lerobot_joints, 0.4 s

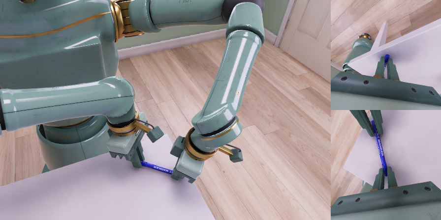R joints 121 -9 -103 91 -112 82 -151, 466 142 15, 12 13 -98, 74 -67 0, 10. L joints -44 137 49 99 147 -77 107, 536 219 15, -21 -24 -95, 74 -67 0, 9. Torso joints 120. Camera 833 54 553, -66 29 -70, 39 92 1
{"right_j1.pos": 120.5, "right_j2.pos": -8.6, "right_j3.pos": -103.1, "right_j4.pos": 91.3, "right_j5.pos": -112.5, "right_j6.pos": 81.8, "right_j7.pos": -150.8, "right_grip.pos": 9, "left_j1.pos": -44.5, "left_j2.pos": 136.8, "left_j3.pos": 49.1, "left_j4.pos": 99.2, "left_j5.pos": 147.2, "left_j6.pos": -76.6, "left_j7.pos": 107.0, "left_grip.pos": 8, "t1.pos": 119.9}

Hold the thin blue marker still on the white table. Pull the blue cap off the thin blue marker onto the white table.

{"right_j1.pos": 121.5, "right_j2.pos": -5.4, "right_j3.pos": -103.2, "right_j4.pos": 98.6, "right_j5.pos": -113.6, "right_j6.pos": 82.0, "right_j7.pos": -146.7, "right_grip.pos": 0, "left_j1.pos": -44.6, "left_j2.pos": 137.0, "left_j3.pos": 49.1, "left_j4.pos": 98.9, "left_j5.pos": 147.1, "left_j6.pos": -76.7, "left_j7.pos": 106.8, "left_grip.pos": 0, "t1.pos": 119.8}
